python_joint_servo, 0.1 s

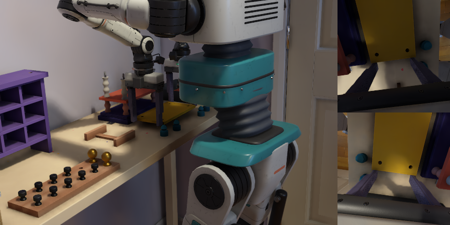R joints 72 54 -91 109 75 -78 -44, 416 -246 33, 0 1 -100, 98 17 0, 94. L joints 96 7 -120 101 90 -60 12, 372 2 33, 0 -1 -100, -98 -17 0, 94. Torso joints 395. Base. Camera -673 1049 510, 64 -71 -29, -75 -66 -4
right.servo_j([1.253, 0.944, -1.591, 1.897, 1.307, -1.367, -0.764])
right.gripper.move(0.094)
left.servo_j([1.678, 0.126, -2.102, 1.762, 1.578, -1.039, 0.210])
left.gripper.move(0.094)
torso.move(0.395)
base.move(0.000, 0.000, 0.000)

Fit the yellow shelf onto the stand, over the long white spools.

right.servo_j([1.309, 0.959, -1.556, 1.931, 1.373, -1.424, -0.765])
left.servo_j([1.739, 0.151, -2.049, 1.795, 1.638, -1.077, 0.193])
